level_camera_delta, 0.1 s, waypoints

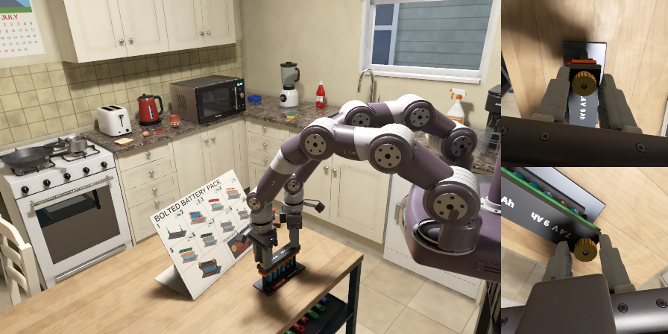R 111 718 1013, 2 100 0, 2 0 100, 35. L 2 719 908, 0 100 0, -58 0 82, 35. Base. Camera 831, -2 40 92, 100 5 0

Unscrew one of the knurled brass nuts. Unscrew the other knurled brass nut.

R500500500501556501500 L500500499500556500500 B501500499
